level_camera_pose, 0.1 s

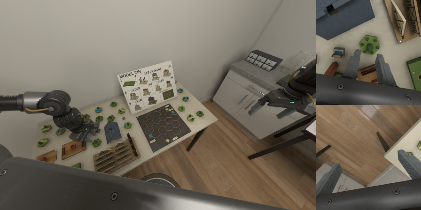R 484 388 272, 0 100 0, -99 0 16, 110. L -381 586 245, 0 100 0, -18 0 -98, 30. Base. Head 9 50. Camera 667, 0 77 64, 100 0 0
R621597318500600500401500516110 L405646311500600500482500402030 B500500500 E500500

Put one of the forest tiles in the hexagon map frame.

L404654310 E499500
